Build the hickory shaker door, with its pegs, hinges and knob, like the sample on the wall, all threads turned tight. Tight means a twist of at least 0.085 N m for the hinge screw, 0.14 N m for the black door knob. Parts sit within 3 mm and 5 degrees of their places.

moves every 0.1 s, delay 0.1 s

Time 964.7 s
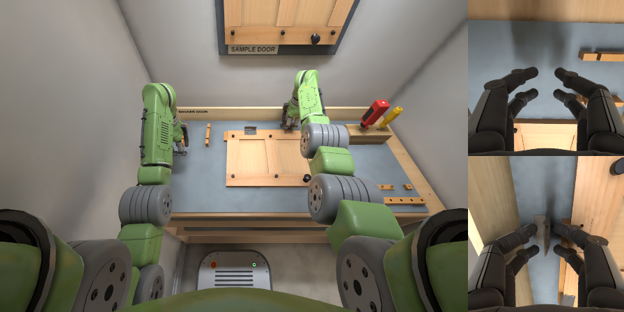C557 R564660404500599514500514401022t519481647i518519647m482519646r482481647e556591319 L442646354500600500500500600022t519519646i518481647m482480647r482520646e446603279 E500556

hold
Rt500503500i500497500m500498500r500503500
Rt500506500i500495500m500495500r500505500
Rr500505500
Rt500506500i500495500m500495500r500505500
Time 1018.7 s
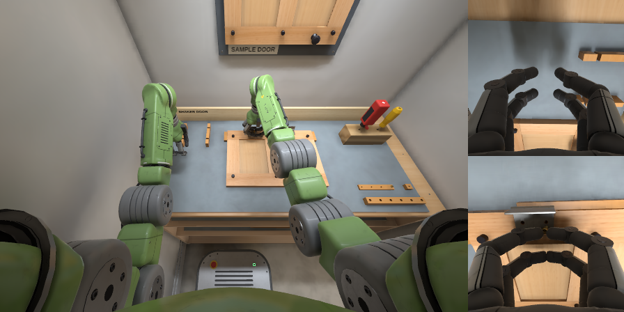C557 R522659385499600500600501500003t519490631i518509631m482507630r482494630e535596309 L442646354500600500500500600022t519519646i518481647m482480647r482520646e446604279 E500556

R501502503
R501502500
R501502499
R500502498
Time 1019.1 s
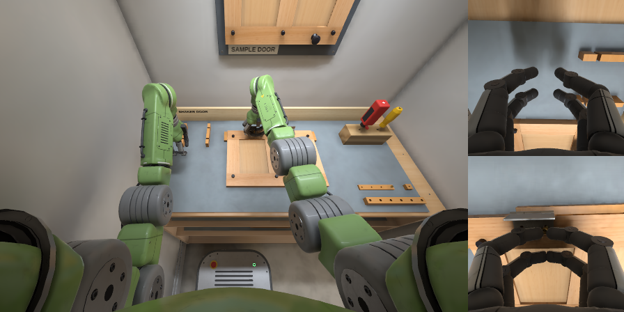C557 R522660387499600500600501500003t519490631i518509631m482507630r482494630e535596310 L442646354500600500500500600022t519519646i518481647m482480647r482520646e446604279 E500556

R500502498
R500503498
R501502499
Rm500496498r500504498
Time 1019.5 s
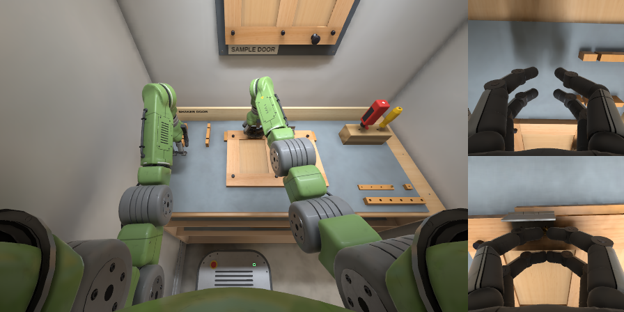C557 R522662387499600500600501500003t519490630i518509631m482507630r482494630e535596310 L442646354500600500500500600022t519519646i518481647m482480647r482520646e446604279 E500556

hold
hold
hold
hold
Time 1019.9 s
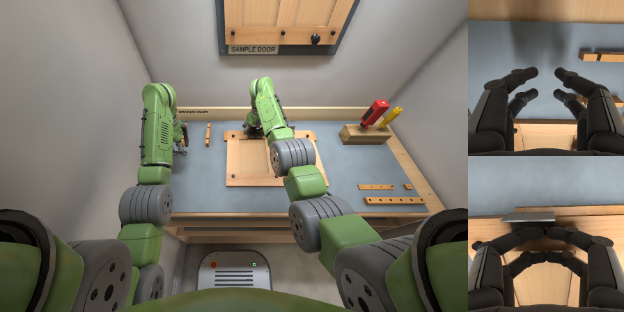C557 R522662387499600500600501500003t519490630i518509631m482506629r482494630e535597310 L442646354500600500500500600022t519519646i518481647m482480647r482520646e446604280 E500556

R502500498
hold
hold
Ri500496498m500497499r500503499
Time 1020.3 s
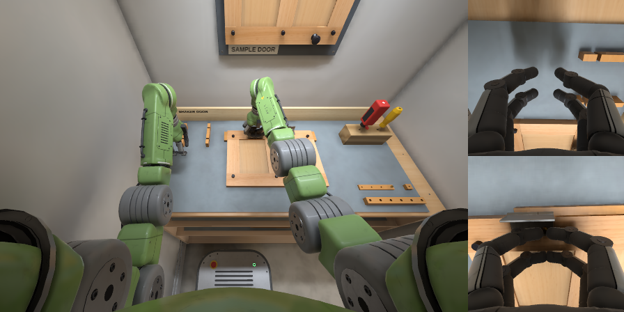C557 R522662387499600500600501500003t519490631i518509631m482506629r482494630e535597310 L442646354500600500500500600022t519519646i518481647m482480647r482520646e446604279 E500556

Rt500501499i500499499m500499499r500501499
Rt500499500i500501500m500501500r500499500
Rt500498500i500502500m500501500
Rt500498500i500503500m500502500r500498500
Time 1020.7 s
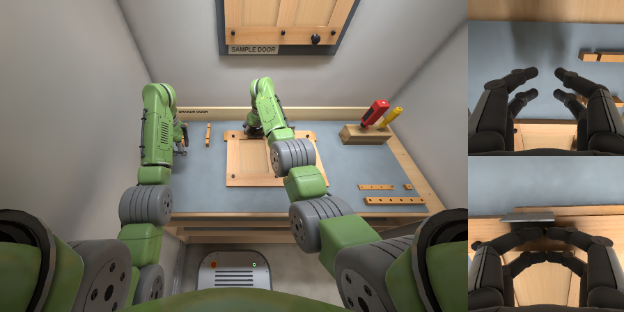C557 R522662387499600500600501500003t519489631i518508631m482507630r482493630e536597310 L442646354500600500500500600022t519519646i518481647m482480647r482520646e446604279 E500556

Rt500497500i500503500m500503500r500497500
Rt500494500i500506500m500507500r500493500
Rt500496500r500493500
Rt500499500m500505501
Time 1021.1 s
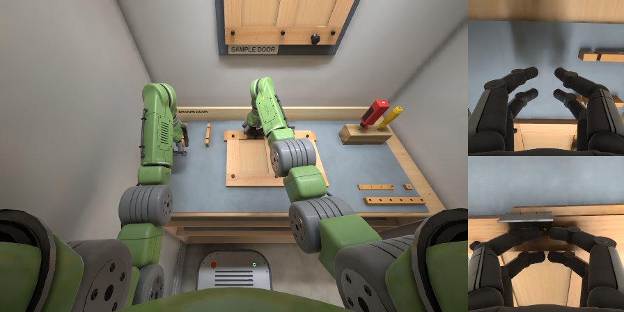C557 R522662387499600500600501500009t519486631i518511631m482509630r482491630e535597310 L442646354500600500500500600022t519519646i518481647m482480647r482520646e446604279 E500556

Rr500497501
R501497498
R503490497500501500500m500501500
R508484495500503500500
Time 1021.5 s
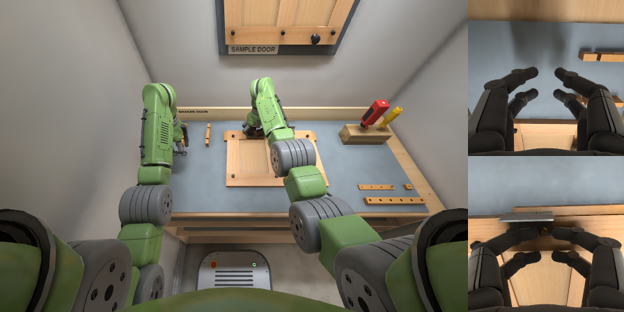C557 R522662387499600500600501500016t519484631i518516631m482515631r482485630e535597310 L442646354500600500500500600022t519519646i518481647m482480647r482520646e446604279 E500556

R522488488500507500500
R537495480500512499500
R545499476500515500500
R548500475499516500500
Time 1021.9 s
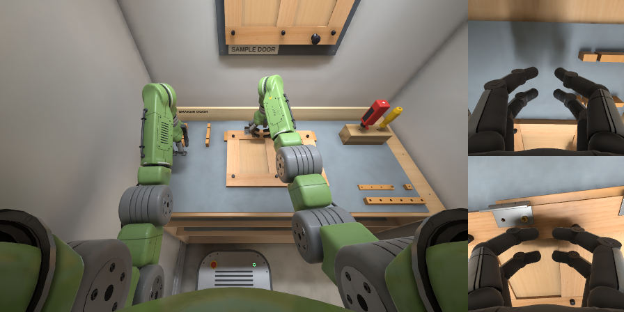C557 R531657382500600500599500490016t519484631i518516631m482516631r482485631e540599305 L442646354500600500500500600022t519519646i518481647m482480647r482520646e446604279 E500556

R548501475499516500500
R547500476499516500500
R547500476499516499500
R547500475499516499500
